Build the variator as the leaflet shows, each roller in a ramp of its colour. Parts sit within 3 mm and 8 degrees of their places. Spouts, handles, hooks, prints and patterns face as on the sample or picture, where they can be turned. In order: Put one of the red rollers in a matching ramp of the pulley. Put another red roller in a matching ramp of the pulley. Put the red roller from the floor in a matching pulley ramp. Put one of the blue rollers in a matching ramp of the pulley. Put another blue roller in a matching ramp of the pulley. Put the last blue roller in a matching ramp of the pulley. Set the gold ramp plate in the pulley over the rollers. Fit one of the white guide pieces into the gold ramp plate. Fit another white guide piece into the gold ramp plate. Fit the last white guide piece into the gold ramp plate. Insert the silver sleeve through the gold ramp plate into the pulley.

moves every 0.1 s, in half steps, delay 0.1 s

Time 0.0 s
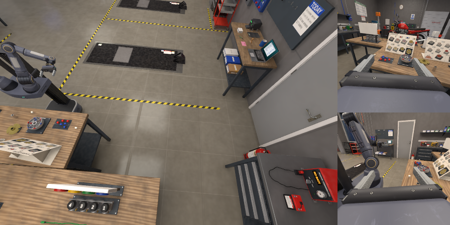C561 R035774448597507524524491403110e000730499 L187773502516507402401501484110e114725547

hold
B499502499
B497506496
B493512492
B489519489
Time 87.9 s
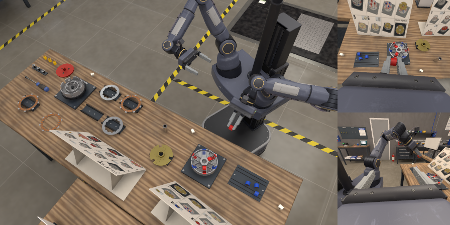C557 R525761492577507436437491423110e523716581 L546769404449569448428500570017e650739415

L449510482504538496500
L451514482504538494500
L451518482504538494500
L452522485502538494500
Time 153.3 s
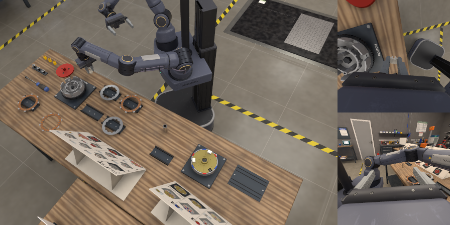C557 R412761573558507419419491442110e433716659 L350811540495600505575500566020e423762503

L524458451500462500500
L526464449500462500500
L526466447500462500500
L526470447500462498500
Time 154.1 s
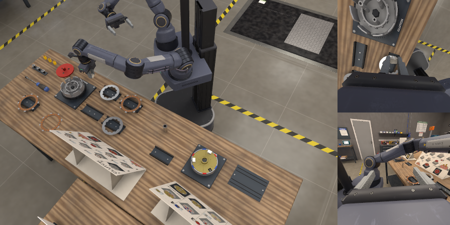C557 R412761573558507419419491442110e433716659 L360798519493600502531500595020e435753490

L530480443500462500500
L530482443500462500500
L530484441500462500500
L530484441500462500500
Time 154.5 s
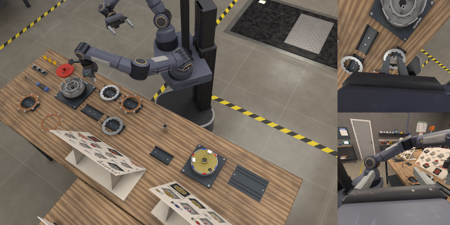C557 R412761573558507419419491442110e433716659 L366794507493600500503500600020e443749483

L532486441500462500500
L532486439498460500500
L532488439498462500500e531492479
L532490441500462500500
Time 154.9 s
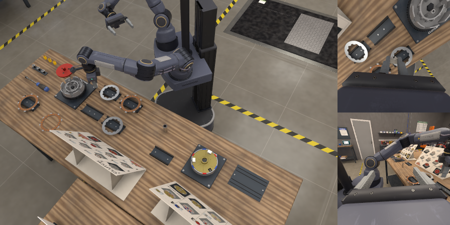C557 R412761573558507419419491442110e433716659 L372792494493600498475501597020e451745478

L532492439500462500500
L534492439500460500500
L534492441500462500500
L534494441500462500500
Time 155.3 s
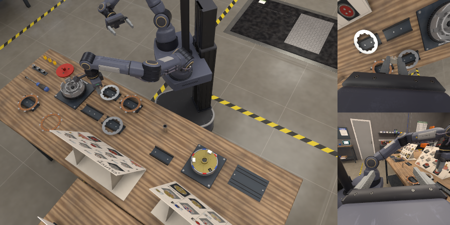C557 R412761573558507419419491442110e433716659 L378790482494600496449500586020e458743474

L532496441500462500500
L534496439500460500500
L534496441500462500500
L534498441500462498500
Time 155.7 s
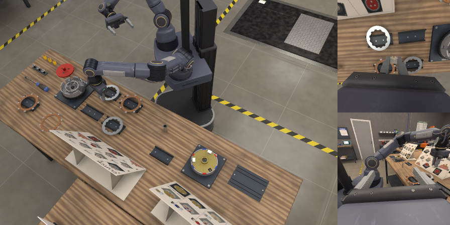C557 R412761573558507419419491442110e433716659 L385790469495600495427500568020e465741472

L534500443498462498500
L534502441498460500500
L534502443500462500500
L534504443500462500500e518506489
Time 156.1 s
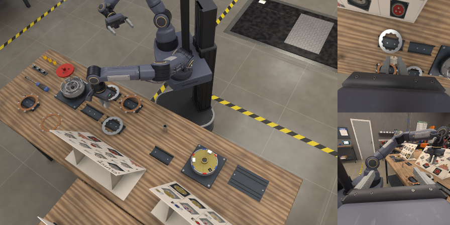C557 R412761573558507419419491442110e433716659 L393790455498600493409501542020e471740470

L534508443500462500500
L527508457500470500500
L515502478498484500500
L504498496
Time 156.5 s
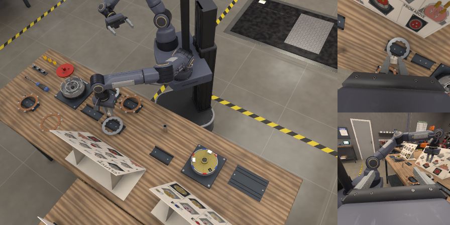C557 R412761573558507419419491442110e433716659 L398792446499600493403501523020e474741468

hold
hold
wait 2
B500502506
B500506518
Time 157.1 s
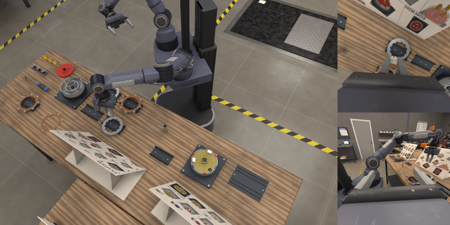C557 R412761573558507419419491442110e433716659 L398792446499600493403501522020e474740468

B500510531
L504500498502500502500 B500514543
B500518553
B499521562
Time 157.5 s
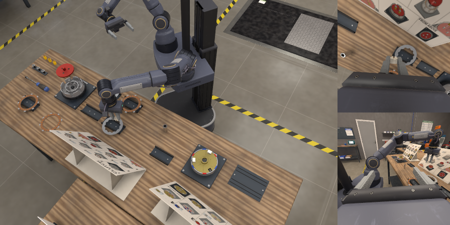C557 R415761560566507425426491434110e427716646 L414792432499600493401500513020e491740461

B499523571
B499524575
B499526580
B499526579
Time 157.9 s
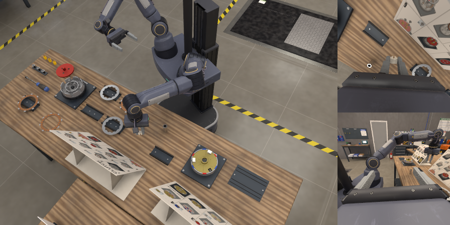C557 R424761538578507438439491421110e421716627 L446792412501600493400500495020e514740454

B499525577
B499523573
B499522568
B499520560
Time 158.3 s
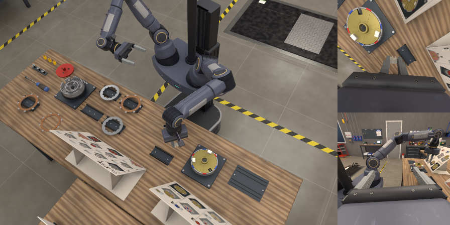C557 R441761513590507457458491410110e418716599 L491792395502600493404500472020e547740452

B500517551
B500513539
L498496504500500498500 B500509528
B500504515
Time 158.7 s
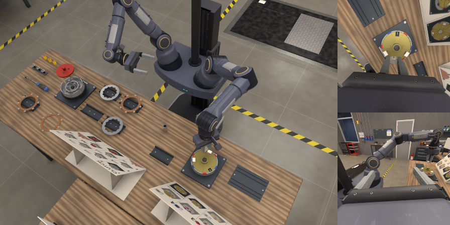C557 R456761499596507472472491404110e419716580 L523792389503600494409500458020e570740454

hold
L498498504
hold
hold
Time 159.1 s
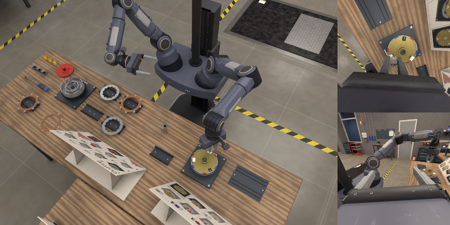C557 R458761497596507474475491404110e419716577 L527792389504600494410501456020e573740455

hold
hold
L500498498
L495500470
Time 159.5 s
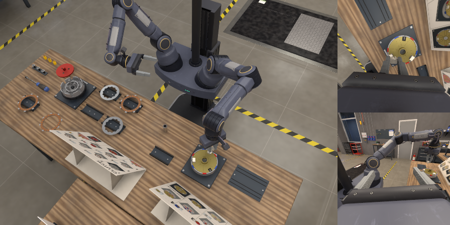C557 R458761497596507474475491404110e420716577 L528792389504600494410501456020e573741455

L492508440
L490530434
L492550444
L493566460498500502500
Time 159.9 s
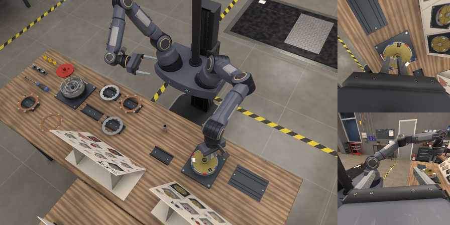C557 R458761497596507474475491404110e419716577 L526794379504600495410501456020e565747449

L497570474
L500552488
L500528498
L500508502
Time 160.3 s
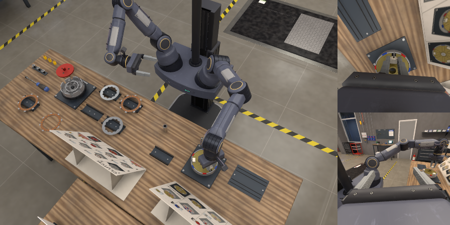C557 R458761497596507474475491404110e420716577 L525808373503600494410500456020e563755444

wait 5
L500498504
hold
hold
hold
hold
L502504502
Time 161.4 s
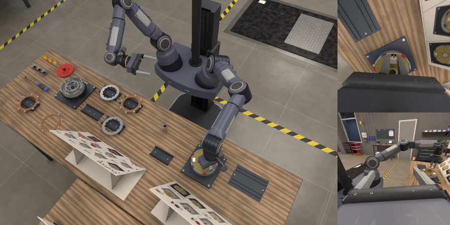C557 R458761497596507474475491404110e420716577 L525809373503600494410500456020e563755444

L502508502
L500510502
L500510502
L500510502
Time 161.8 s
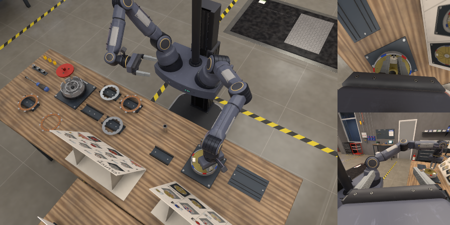C557 R458761497596507474475491404110e420716577 L525811373503600494410500456020e563756444

L502510502
L500508502502500502500
L500510502504500502500
L500512502506502504500
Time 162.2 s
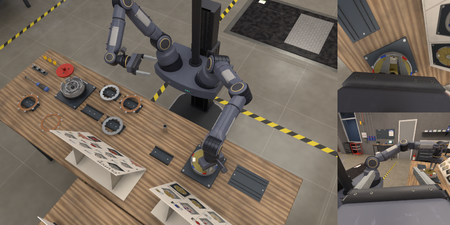C557 R458761497596507474475491404110e420716577 L525813373502600495410499455020e564756444

L500514504508502504500
L500516502506500502500
L500516502504500500500
L500518502
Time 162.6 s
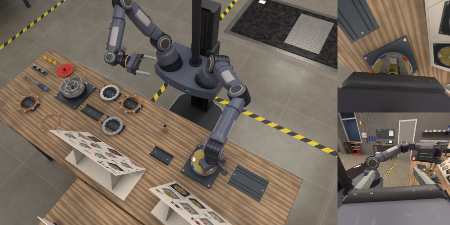C557 R458761497596507474475491404110e419716577 L525814373500600499410499456020e562759443

L500524502
L500500500
L500500502
hold
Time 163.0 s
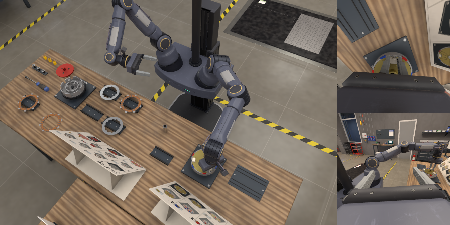C557 R458761497596507474475491404110e419716577 L525814372500600499410500456020e562759442

hold
hold
hold
L502508504494500498500
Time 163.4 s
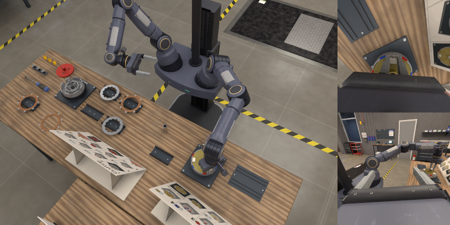C557 R458761497596507474475491404110e420716577 L525814372500600499410500456020e562759442

L502514504488500494500
L502514504486500494500
L500514504490500494500
L502504504500500498500
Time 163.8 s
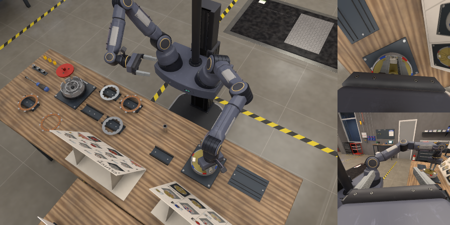C557 R458761497596507474475491404110e419716577 L525814372503600491410499456020e565756444

L502496504506500502500
L502494504506500504500
hold
hold
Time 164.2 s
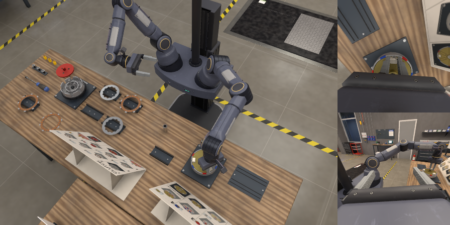C557 R458761497596507474475491404110e420716577 L525814373502600493410499456020e564756444

hold
L500496502500500500513
hold
hold
hold
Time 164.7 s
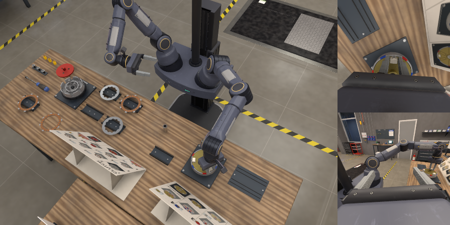C557 R458761497596507474475491404110e420716577 L525814373502600493410499456033e564756444

L500496502
L500480504
L496464508498502498500
L473460531492510496500
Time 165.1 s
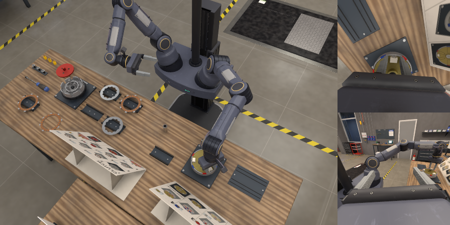C557 R458761497596507474475491404110e420716577 L525810373503600493410500456033e564755444

L448472560484518494500
L438482576478522491500
L433486580478524491500
L434490576478524493500
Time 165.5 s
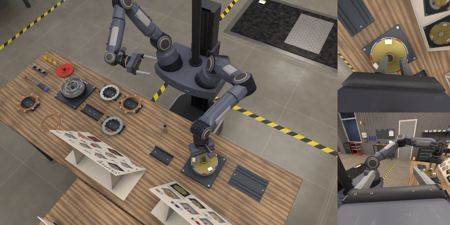C557 R458761497596507474475491404110e420716577 L515806385506598481405500468033e567746450

L432494578478524495500
L434496578478522495500e491470520
L434498578478522497500
L434500578478524497500
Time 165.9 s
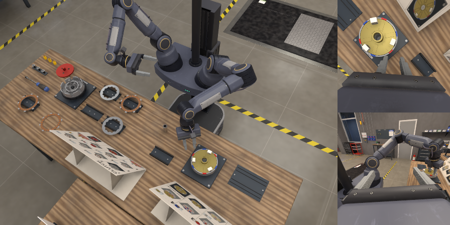C557 R458761497596507474475491404110e419716577 L500805401506593464401500485033e567737455

L433500580478524497500
L433502580478524499500
L433506580478524501500e464490501
L434510578476524501500e458498495
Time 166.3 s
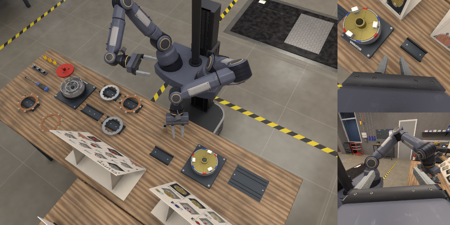C557 R458761497596507474475491404110e420716577 L486806417499586448400500502033e561732458

L431514580476524503500e448502490
L436520578478524503500e440508488
L440526572478524503500
L465524543486514504500
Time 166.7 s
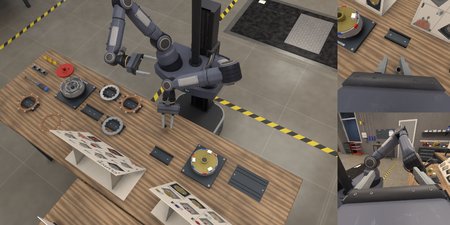C557 R458761497596507474475491404110e419716577 L472809433487576436402500520033e550732457

L487518520
hold
L502502500
hold
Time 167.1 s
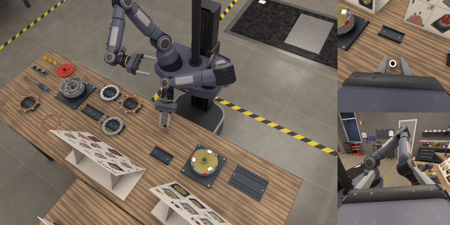C557 R458761497596507474475491404110e419716577 L468813437484572433403500524033e544734455

hold
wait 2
L504498500
L504498498
hold
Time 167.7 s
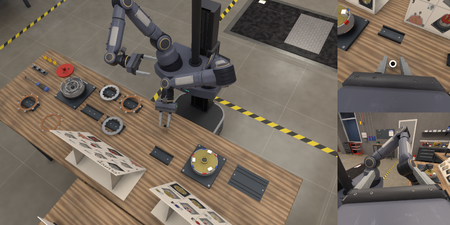C557 R458761497596507474475491404110e419716577 L468813437484573433403500524033e544734455

hold
hold
L502512504
L504522506500502500500
L504524504
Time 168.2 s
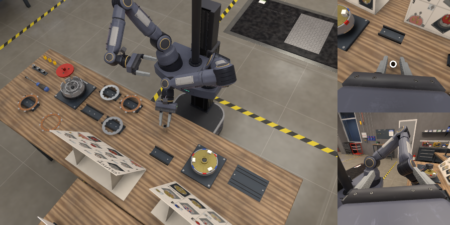C557 R458761497596507474475491404110e419716577 L469814437484572433403500524033e544734455

L502518502
L500512502
hold
hold
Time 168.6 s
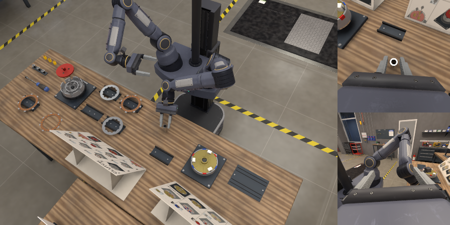C557 R458761497596507474475491404110e419716577 L469818437483573433403500525033e543737454

hold
L502498500500500500482
hold
hold
L502498502
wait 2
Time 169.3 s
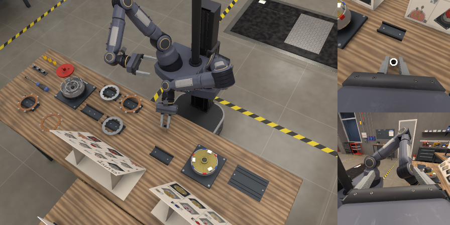C557 R458761497596507474475491404110e419716577 L469818437483573433403500525023e543737454

L502490502
L502476502
L510452490
L529430471500498500500e559464528
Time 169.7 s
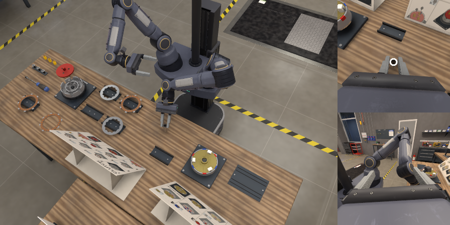C557 R458761497596507474475491404110e419716577 L469816437483573433403500525023e544735455

L545422453e579462536
L560430438
L566444430
L570454426500498500500
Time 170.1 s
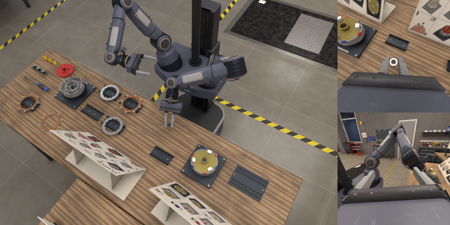C557 R458761497596507474475491404110e419716577 L479800426484573433403500524023e562726465

L572464424
L572472422498498500500
L572480422e545496525
L577484420498498500500e541502517
